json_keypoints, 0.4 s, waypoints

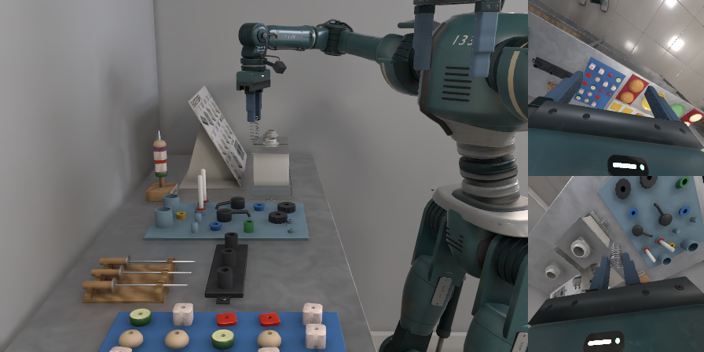R 407 -408 1111, 0 -1 -100, 66 75 0, 23. L 351 348 1294, 0 0 -100, 0 100 0, 110. Base. Camera 763 942 1341, -26 -93 -27, -96 27 0
{"right": {"points": [407.0, -407.6, 1231.3, 393.1, -424.5, 1111.4, 421.4, -392.0, 1111.3]}, "left": {"points": [351.2, 348.0, 1414.2, 351.1, 412.6, 1294.0, 351.4, 282.6, 1294.3]}, "base": [0.0, 0.0, 0.000]}

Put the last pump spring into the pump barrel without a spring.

{"right": {"points": [366.0, -450.0, 1238.9, 352.5, -465.8, 1119.1, 378.1, -436.2, 1118.7]}, "left": {"points": [351.2, 347.9, 1414.2, 351.1, 412.6, 1294.1, 351.4, 282.6, 1294.3]}, "base": [0.1, 0.1, 0.000]}
